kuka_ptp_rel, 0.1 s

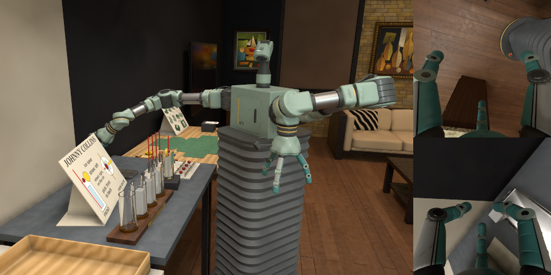R joints 86 58 -105 68 -146 58 59, 651 -611 147, 53 -47 -70, -53 46 -71, 47, tips 0 -31 147, 27 16 146, -27 16 146. L joints 1 110 0 124 -102 96 -87, 320 438 272, 0 0 -100, 0 -100 0, 142, tips 0 82 147, 71 -41 147, -71 -41 147. Torso joints 439. Base. Camera 1048 1115 670, -52 -81 -26, -84 54 1

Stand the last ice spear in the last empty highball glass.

R: PTP_REL {A1 -0.96, A2 -0.37, A3 0.23, A4 -0.64, A5 -0.25, A6 -0.75, A7 0.71}
R: GRIP(47.2)
